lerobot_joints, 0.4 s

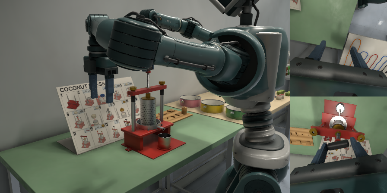R joints 111 28 -89 101 -69 97 -106, 413 -74 346, 0 0 -100, -1 100 0, 64. L joints 115 66 -101 113 -76 97 -64, 400 300 302, 0 0 -100, -94 35 0, 70. Torso joints 435. Base. Camera -38 929 485, 41 -88 -24, -91 -42 0
{"right_j1.pos": 111.1, "right_j2.pos": 27.7, "right_j3.pos": -89.3, "right_j4.pos": 100.7, "right_j5.pos": -69.5, "right_j6.pos": 96.5, "right_j7.pos": -106.4, "right_grip.pos": 58, "left_j1.pos": 115.3, "left_j2.pos": 65.9, "left_j3.pos": -101.1, "left_j4.pos": 113.0, "left_j5.pos": -76.0, "left_j6.pos": 96.9, "left_j7.pos": -63.7, "left_grip.pos": 63, "t1.pos": 435.2, "forward.pos": 0.0, "left.pos": 0.0, "turn_left.pos": 0.0}

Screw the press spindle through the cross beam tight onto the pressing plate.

{"right_j1.pos": 111.4, "right_j2.pos": 27.7, "right_j3.pos": -89.7, "right_j4.pos": 100.9, "right_j5.pos": -69.6, "right_j6.pos": 96.2, "right_j7.pos": -103.2, "right_grip.pos": 44, "left_j1.pos": 115.2, "left_j2.pos": 66.0, "left_j3.pos": -101.1, "left_j4.pos": 113.0, "left_j5.pos": -76.0, "left_j6.pos": 96.9, "left_j7.pos": -63.8, "left_grip.pos": 63, "t1.pos": 435.2, "forward.pos": -0.1, "left.pos": 0.1, "turn_left.pos": 0.0}
